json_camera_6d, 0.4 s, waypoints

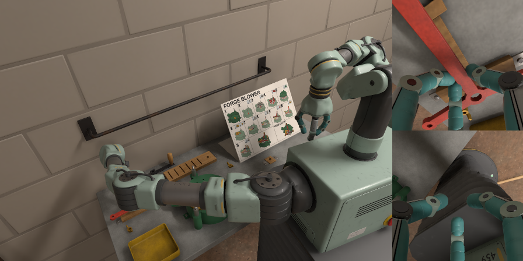R 392 9 867, 10 80 59, 64 40 -65, 29, tips 0 -23 146, 20 11 146, -20 11 146. L -280 288 1066, 13 83 54, 86 -37 36, 12, tips 0 20 147, 7 -9 143, -8 -9 143. Base. Camera 876, -10 -80 -59
{"right": {"position": [0.392, 0.009, 0.867], "rotation": [0.760, -0.443, 0.476, 0.643, 0.404, -0.651], "gripper": 0.029, "thumb": [0.000, -0.023, 0.146], "index": [0.020, 0.011, 0.146], "middle": [-0.020, 0.011, 0.146]}, "left": {"position": [-0.280, 0.288, 1.066], "rotation": [-0.497, -0.414, 0.763, 0.857, -0.369, 0.359], "gripper": 0.012, "thumb": [0.000, 0.020, 0.147], "index": [0.007, -0.009, 0.143], "middle": [-0.008, -0.009, 0.143]}, "base": [0.000, 0.000, 0.000]}

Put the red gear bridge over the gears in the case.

{"right": {"position": [0.392, 0.009, 0.867], "rotation": [0.760, -0.441, 0.477, 0.643, 0.405, -0.650], "gripper": 0.029, "thumb": [0.000, -0.023, 0.146], "index": [0.020, 0.011, 0.146], "middle": [-0.020, 0.011, 0.146]}, "left": {"position": [-0.237, 0.236, 1.023], "rotation": [-0.495, -0.408, 0.767, 0.855, -0.386, 0.347], "gripper": 0.000, "thumb": [0.000, 0.006, 0.141], "index": [0.004, -0.002, 0.141], "middle": [-0.004, -0.002, 0.139]}, "base": [0.000, 0.000, 0.000]}
